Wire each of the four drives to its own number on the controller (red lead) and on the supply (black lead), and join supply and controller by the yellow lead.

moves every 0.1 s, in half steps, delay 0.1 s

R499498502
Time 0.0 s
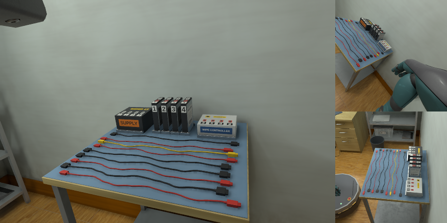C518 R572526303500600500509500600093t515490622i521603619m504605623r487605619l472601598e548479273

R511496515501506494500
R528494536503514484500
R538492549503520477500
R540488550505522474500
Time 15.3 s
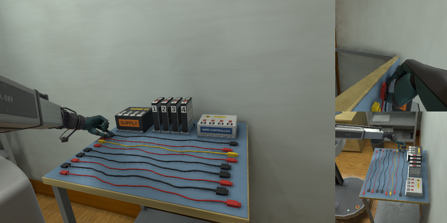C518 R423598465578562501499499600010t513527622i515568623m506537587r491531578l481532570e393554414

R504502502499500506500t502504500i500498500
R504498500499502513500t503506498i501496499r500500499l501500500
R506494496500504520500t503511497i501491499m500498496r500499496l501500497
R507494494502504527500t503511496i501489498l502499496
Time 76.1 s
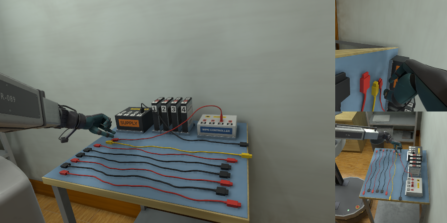C518 R434593451580560499501500600006t515530622i515565623m506537587r491532579l482533570e401550401

R523526501
R502524501500502500500
R487518501
R482510501
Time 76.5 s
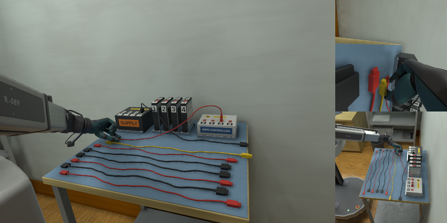C518 R436598451580560498503500600006t514529622i515565623m506537587r491532579l482533570e403553402

R487504501
Rt503500500
Rt504500500
hold
Rt504503500i500499500
R502504501501500503500t503506500i501496499
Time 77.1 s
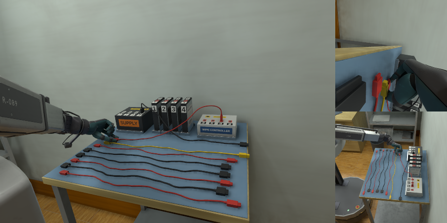C518 R434598451580560498502500600006t512530622i515565623m506537587r491532579l482533570e401554403

R502504501499500506500
R504502502499500508500t502506500i500497500
R504502502501500507500t502505500i500499500
R504504502501500507500t502505500
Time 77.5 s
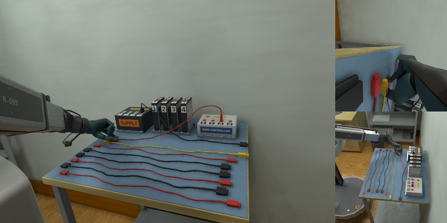C518 R434598451578563498502500600001t513534622i515565622m506537587r491532579l482533570e402553402

R504504502499500508500t502505500i500497500
R504500502499500513500t502501500i500499500
R504498502501500518500t503505498i501495499m500499499r500499499
R506496501502500527500t503510496i501491498m500498496r500499496l501499497
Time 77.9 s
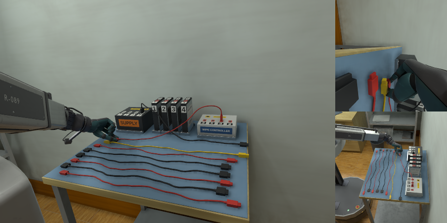C518 R434598451573569498502500600000t512536623i515564623m506537587r491532579l482533570e404551402

R506494501500500535500t504513494i502487497l501499496
R508494501501500539500t504512495m500498496r500499496l502499496
R509496499501500539500t502507497i501492498m500498496r500499496l502499496
R509496499501500539500t502506498i501493499m500498496r500499496l501499496
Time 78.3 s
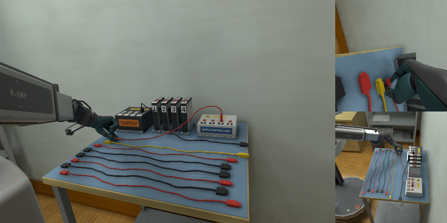C518 R434597451553585498502500600000t513537621i516563622m507535583r492531575l483531566e412544401

R508496501501500538500t502505499i501494499m500499496r500499496l501499496
R511498500501500538500t502505499i501495499m500499496r500499496l500500498
R511498500501500538500r500499496
R509500499501500539500m500500497
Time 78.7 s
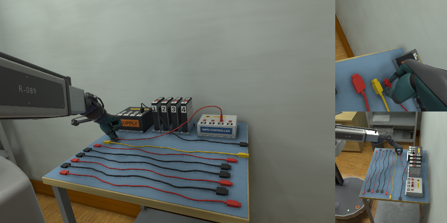C518 R435597451527596499502501600000t513537622i516563622m507533578r492529571l483530561e423539400

R508500501501500539500t502507498i501493499r500500497
R508500501501500539500t502508497i501492498m500500497r500500497l500500499
R509502499502500540500t502510497i501491498m500499496r500500496l501500498
R509502499503500538500t501508497i500492498r500500496
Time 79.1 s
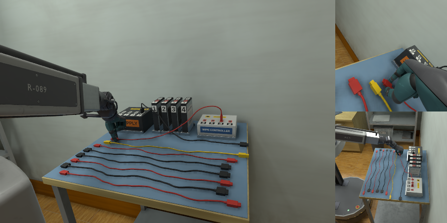C518 R435597451497600499502501600000t514537622i516563622m507533575r492529569l483531560e436538400

R508502501501500538500t501506498i501493499m500500498
R508502501501500539500t501508497i501492498r500500497
R508502501501500539500t502509497i502490498m500500499r500500497
R508504501501500539500t502510497i502489498m500500498r500500497l500500499
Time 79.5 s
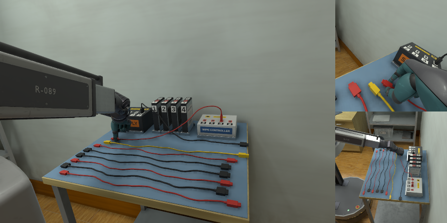C518 R436597451469595501502500600000t513537622i516563622m507533572r492529566l483531558e448541400

R506504501501500539500t502511496i502488497
R506506501501500539500r500500497
R506506501501500539500
R506506501501500538500t501511496
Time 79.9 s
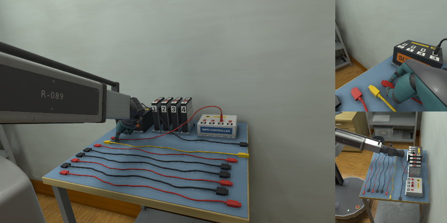C518 R436597451443582501502500600000t514537622i516563622m507533570r492529564l483531557e459547401

R504506500500500535500
R504506500501500524500
hold
hold
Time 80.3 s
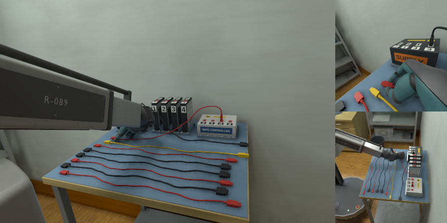C518 R437597451427568502502499600000t514537622i516563622m507533570r492529564l483530557e467555401

hold
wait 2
R499474502498500499500t501513495i502486496
R502446501499500497500t501516493i502483495
R516426498498502488500t501511496i501488497
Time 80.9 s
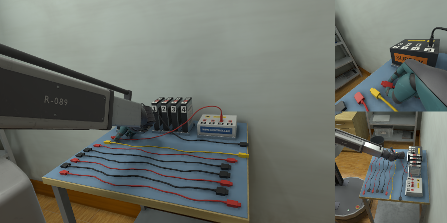C518 R436595452427568502502500600000t513537622i516563622m507533570r492529564l483530557e467553401

R533414499497506481500t503513495i502487497
R548414501497508472500t503515494i502484496
R558418503496510468500t504517493i503482495
R559420504495510465500i502483495
